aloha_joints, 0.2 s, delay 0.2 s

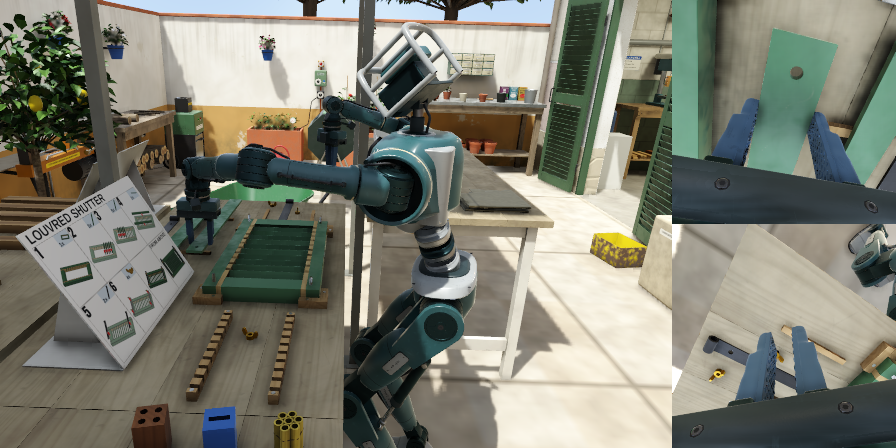R joints 103 78 -82 111 100 -108 -25, 377 -379 187, 0 0 -100, -87 50 0, 16. L joints 100 22 -113 61 -72 78 139, 594 177 56, 0 0 -100, 97 25 1, 44. Torso joints 352. Base. Camera -117 1287 569, 25 -91 -34, -96 -28 3
[1.750, 0.389, -1.981, 1.069, -1.261, 1.357, 2.432, 0.40, 1.795, 1.354, -1.433, 1.937, 1.753, -1.885, -0.430, 0.14, 0.352, 0.000, 0.000, 0.000]

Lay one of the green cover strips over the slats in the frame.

[1.885, 0.446, -1.971, 1.386, -1.232, 1.377, 2.429, 0.31, 1.796, 1.354, -1.433, 1.937, 1.753, -1.885, -0.430, 0.14, 0.352, 0.000, 0.000, 0.000]
